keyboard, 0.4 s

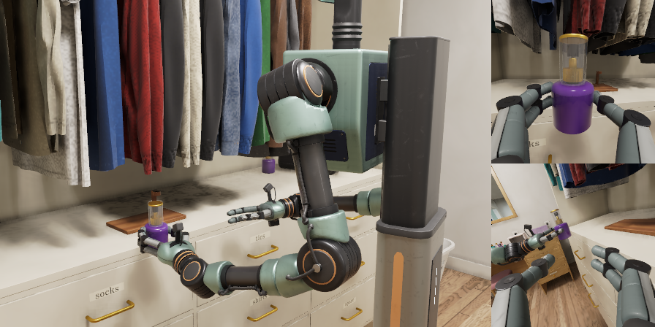R -23 438 1376, -88 3 -47, -45 23 86, 55, tips 0 -36 145, 12 36 146, -12 35 147. L -227 426 1207, -55 -16 82, 83 3 56, 53, tips 0 35 145, 12 -36 147, -12 -35 146. Base. Camera 1298, 0 20 98, 100 0 0

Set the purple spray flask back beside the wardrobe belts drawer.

R> w1 x1 L> w1 x15 B -8 -42 -0.6
